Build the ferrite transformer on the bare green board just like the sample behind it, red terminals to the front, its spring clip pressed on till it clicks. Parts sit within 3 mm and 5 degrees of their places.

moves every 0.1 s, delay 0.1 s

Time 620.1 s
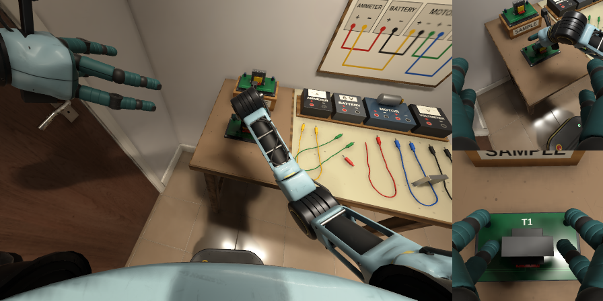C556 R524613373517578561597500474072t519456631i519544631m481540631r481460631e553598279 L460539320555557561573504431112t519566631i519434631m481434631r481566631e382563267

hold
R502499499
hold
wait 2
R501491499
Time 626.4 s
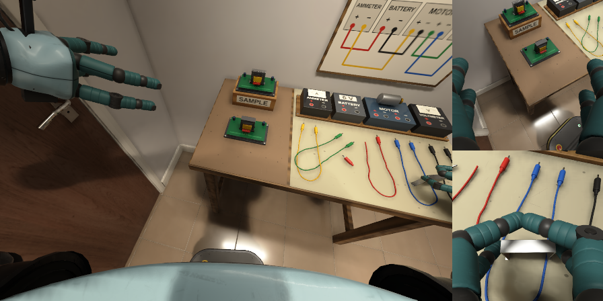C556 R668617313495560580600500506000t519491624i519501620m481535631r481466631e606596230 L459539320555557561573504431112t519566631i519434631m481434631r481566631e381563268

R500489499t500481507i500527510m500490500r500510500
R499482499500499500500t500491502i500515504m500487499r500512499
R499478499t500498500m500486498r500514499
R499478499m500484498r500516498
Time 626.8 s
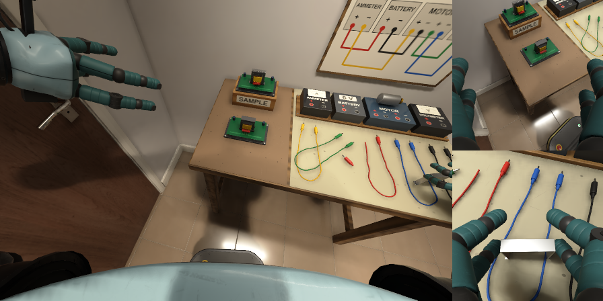C556 R668613313495560580600500506039t519472631i519527631m481536632r481464632e606595230 L459539320555557561573504431112t519566631i519434631m481434631r481566631e381563268

R499483499m500483498r500517498
R499489499m500481497r500518497
Rm500480497r500520497
Rm500479496r500521497
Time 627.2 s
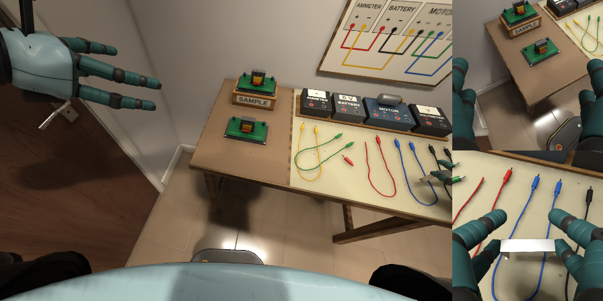C556 R668608313494560580600500507039t519472631i519528631m481535632r481465632e607594230 L459539320555557561573504431112t519566631i519434631m481434631r481566631e381563268

Rm500477496r500522496
Rm500476495r500524495
Rt500500501m500475495r500525495
R499498500m500474494r500526494
R494493502500501500500m500472493r500528494
R487487504m500471493r500529493
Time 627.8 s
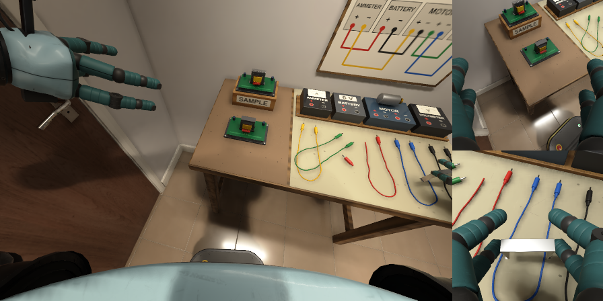C556 R667608313494560580600500507040t519472631i519528631m481535632r481465632e608594230 L459539320555557561573504431112t519566631i519434631m481434631r481566631e381563268

R476478508500502500500m500470492r500530492
R465470512500503500500m500469492r500531492
R455466517500503500500m500468491r500532491
R447464520501503500500m500466490r500533490
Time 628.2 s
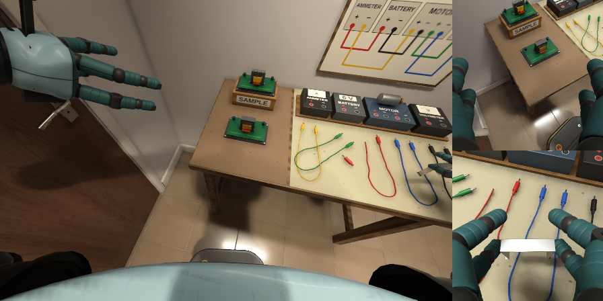C556 R660601316497560580600500504040t519472631i519528631m481535632r481465632e606595229 L459539320554557561573505431112t519566631i519434631m481434631r481566631e381563268

R441466522501503500500m500465489r500534489
R438469523501504500500m500464489r500535489e492506499
R436474524m500463488r500536488
R434479525501503501500m500462487r500537487
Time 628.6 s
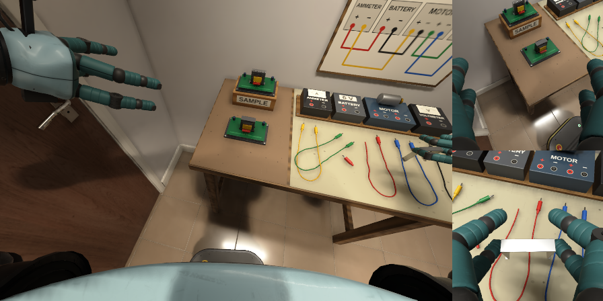C556 R642591324501560580600499500040t519472631i519528631m481535632r481465632e603598228 L460539320554557561573505431112t519566631i519434631m481434631r481566631e381563268

R433484526501503501500m500461486r500538487
R433488526501504501500m500460485r500539486
R432492526m500459484r500540485
R432495526501503500500m500458484r500541485
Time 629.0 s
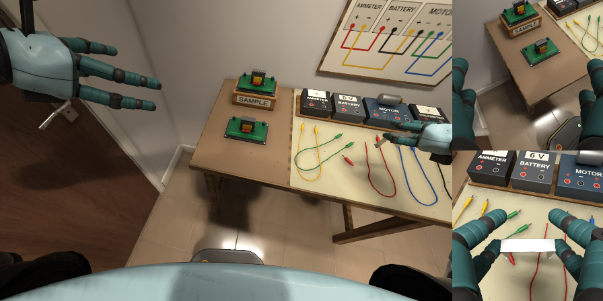C556 R622586333504560580600499495040t519472631i519528631m481535632r481466632e601600230 L460539320554557561573505431112t519566631i519434631m481434631r481566631e381563268

R432497526501503500500m500457484r500542484
R432498526500503500500m500457483r500543483
R432499525500503501500m500456483r500544483
R432499525500503501500m500455482
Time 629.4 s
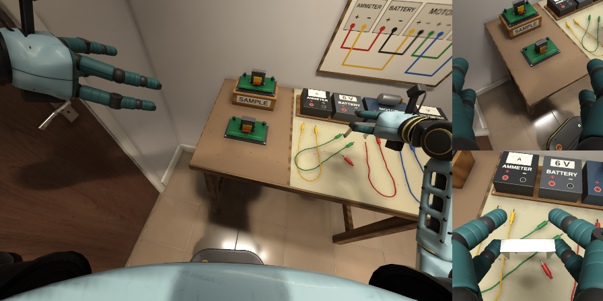C556 R600585341507560580600499491040t519472631i519528631m481535632r481466632e600601237 L460539320554557561573505431112t519566631i519434631m481434631r481566631e382563268

R432499526501503500500
R433499526501503500500e482502545
R433499526501503500500e476501547
R432499526500503500500e470500548
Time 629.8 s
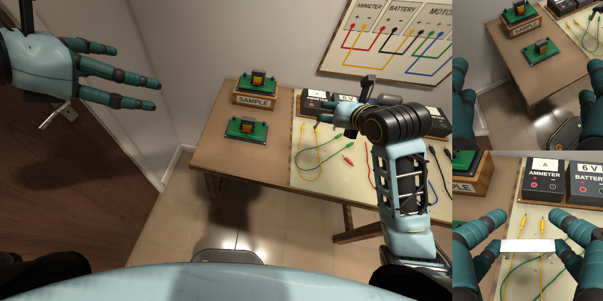C556 R579585350511560579599499487040t519472631i519528631m481535632r481466632e596602250 L460539320554557561573505431112t519566631i519434631m481434631r481566631e382563268

R432499526500503500500e463499547
R432499526500503500500e459497545
R432499526500503500500e455495542
R432500526501503500500e453492539
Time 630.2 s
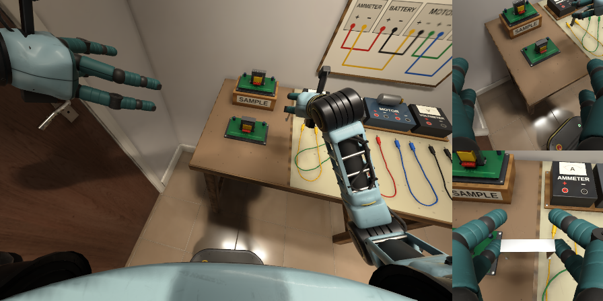C556 R558586359514560579599499483040t519472631i519528631m481535632r481466632e585602265 L460539320554557561573505431112t519566631i519434631m481434631r481566631e382563267

R432501526501503500500e452490535
R433504525501503500500e452488531
R438510523500503500500e455488524
R445517520500503500500e460490517
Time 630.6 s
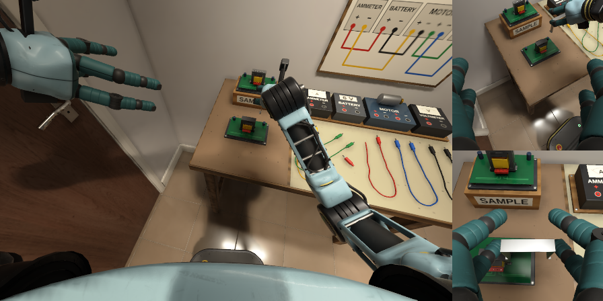C556 R537586368518559578598499479040t519472631i519528631m481535632r481466632e571599277 L460539320554557561573504431112t519566631i519434631m481434631r481566631e382563267

R461521515
R476523509500502501500
R489521504
R496518501
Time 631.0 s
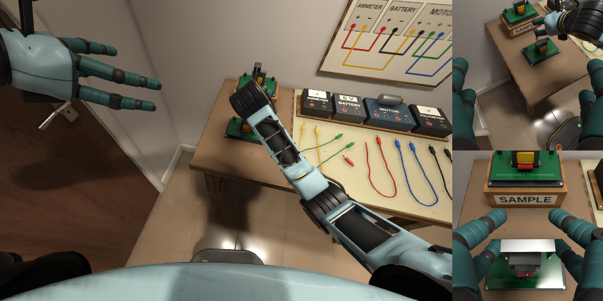C556 R525592372520559578597499475040t519472631i519528631m481535632r481466632e560597281 L460539320555557561573504431112t519566631i519434631m481434631r481566631e382563267

R500512499
hold
hold
hold
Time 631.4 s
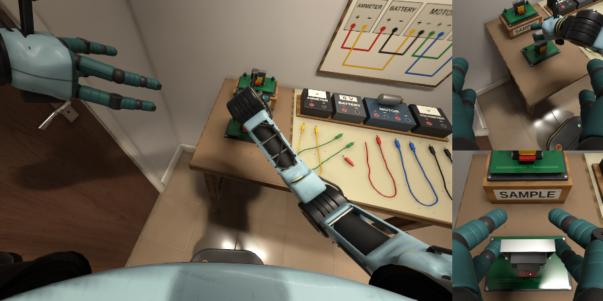C556 R524596373520560578597500475040t519472631i519528631m481535632r481466632e560598280 L460539320555557561573504431112t519566631i519434631m481434631r481566631e382563267

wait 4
R502499499
hold
hold
R502500499
hold
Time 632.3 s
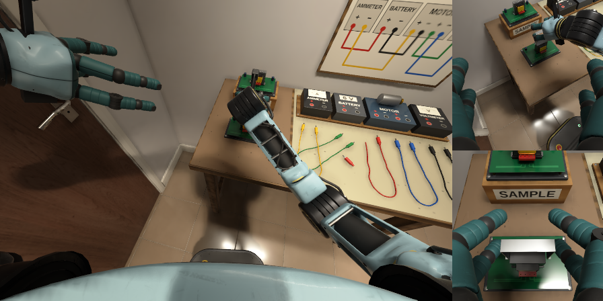C556 R524596373520560578597500475040t519472631i519528631m481535632r481466632e560598280 L460539320555557561573504431112t519566631i519434631m481434631r481566631e382563267

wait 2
R500500498
R500502498
hold
R500503499
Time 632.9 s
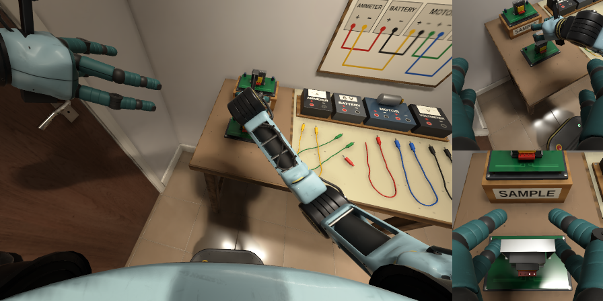C556 R524597373520560578597500475040t519472631i519528631m481535632r481466632e560598279 L460539320555557561573504431112t519566631i519434631m481434631r481566631e382563267

R500504499
R501505499
R501508499
R501511499
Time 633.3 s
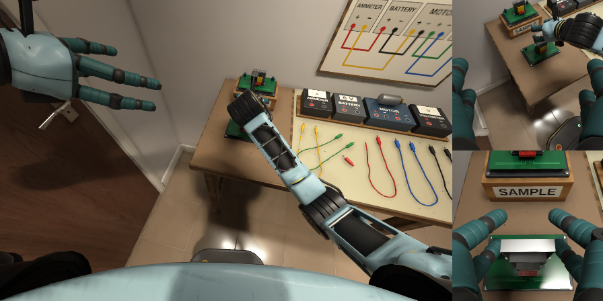C556 R524598373520560578597500475040t519472631i519528631m481535632r481466632e560599279 L460539320555557561573504431112t519566631i519434631m481434631r481566631e382563267

R501514499
R501515499
R501515498
R501515498e504503497
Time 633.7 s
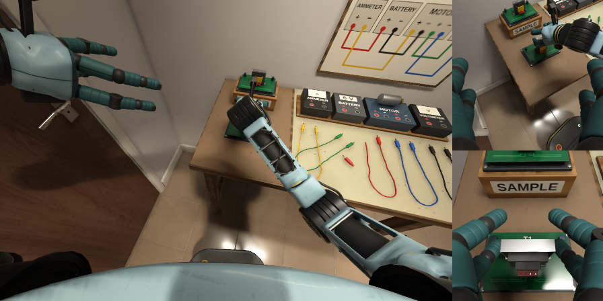C556 R524603373520560578597500475040t519472631i519528631m481535632r481466632e560600277 L460539320555557561573504431112t519566631i519434631m481434631r481566631e382563267

R501515499
R501515499
R501513499
R501510499
